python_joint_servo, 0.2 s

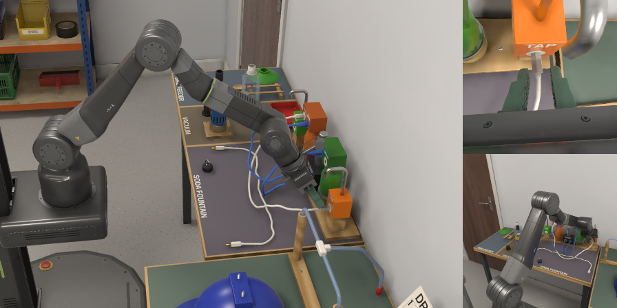R joints 15 49 68 -7 29 -13, 736 -261 115, 54 -20 -82, -1 -97 24, 25. Torso joints 356. Base. Camera 267 -1474 1209, 15 79 -60, 99 -16 3
arm.servo_j([0.262, 0.848, 1.189, -0.122, 0.499, -0.233])
arm.gripper.move(0.025)
torso.move(0.356)
base.move(0.000, 0.000, 0.000)

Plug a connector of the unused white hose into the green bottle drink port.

arm.servo_j([0.311, 0.809, 1.202, -0.019, 0.530, -0.103])
